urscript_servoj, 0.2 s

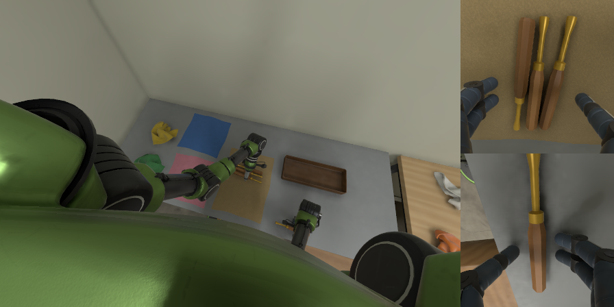R joints 18 -24 94 -18 -106 -16, 193 -307 819, 0 -12 -99, 100 2 0, 43, tips 0 -31 145, 12 30 147, -12 30 147. L joints -27 16 59 18 -111 28, 422 16 854, 0 0 -100, -100 0 0, 96, tips 0 57 146, 12 -56 147, -12 -56 147. Torso joints 810. Base. Head 18 66. Camera 89 17 1792, 39 13 -91, 30 -95 0
servoj([0.3065, -0.4174, 1.6380, -0.3123, -1.8577, -0.2726]) # right
rq_move(168) # right
set_thumb([0.000, -0.031, 0.145]) # right
set_index([0.012, 0.030, 0.147]) # right
set_middle([-0.012, 0.030, 0.147]) # right
servoj([-0.4627, 0.2758, 1.0373, 0.3116, -1.9382, 0.4838]) # left
rq_move(62) # left
set_thumb([0.000, 0.057, 0.146]) # left
set_index([0.012, -0.056, 0.147]) # left
set_middle([-0.012, -0.056, 0.147]) # left
set_torso([0.810])
set_base([0.000, 0.000, 0.0000])
set_head([0.3098, 1.1454])

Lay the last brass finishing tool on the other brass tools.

rq_move(183) # right
set_thumb([0.000, -0.027, 0.145]) # right
set_index([0.012, 0.025, 0.147]) # right
set_middle([-0.012, 0.025, 0.147]) # right
servoj([-0.4634, 0.2773, 1.0328, 0.3116, -1.9351, 0.4835]) # left
rq_move(61) # left
set_middle([-0.012, -0.056, 0.146]) # left
set_base([0.000, 0.000, 0.0001])
